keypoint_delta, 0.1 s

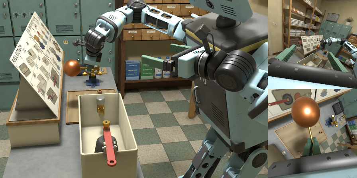R -200 560 1344, -21 86 46, 10 -45 89, 6. L 80 263 746, -73 7 68, 68 -4 73, 110. Base. Camera 798, 1 44 90, 100 -3 0

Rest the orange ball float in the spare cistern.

R512466450515502504499506492 L500500500 B500500500
